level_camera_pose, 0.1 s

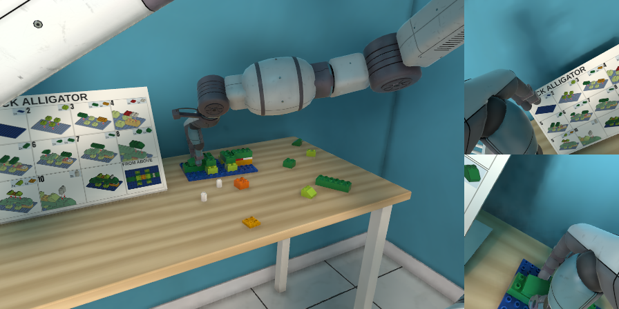R -105 409 1013, 1 100 6, -35 -6 94, 13, tips 22 36 153, 23 81 154, 9 56 78. L -412 66 672, 0 100 0, 53 0 -85, 119, tips 21 14 152, 30 -130 154, 6 -130 154. Base. Camera 1199, 0 37 93, 100 -1 0
R474602503501600506465494594013t500500500i500500500m500500500 L397517418500600500553500415119t500500500i500500500m500500500 B500500500

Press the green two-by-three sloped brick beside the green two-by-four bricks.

R474602504501600506465494594000t503525492i504476492 L397516418
